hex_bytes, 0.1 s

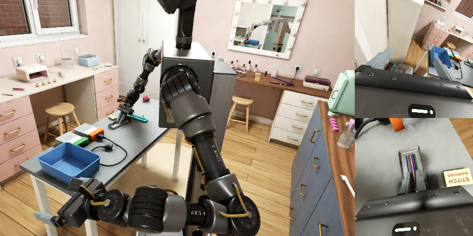R -344 789 1379, -38 76 -53, -81 0 58, 13. L -279 497 434, -87 31 38, 37 -9 93, 110. Base. Camera 811, 4 46 88, 100 -8 0

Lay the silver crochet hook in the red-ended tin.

8217FA7DA800800800E24800800800800800800000800800800
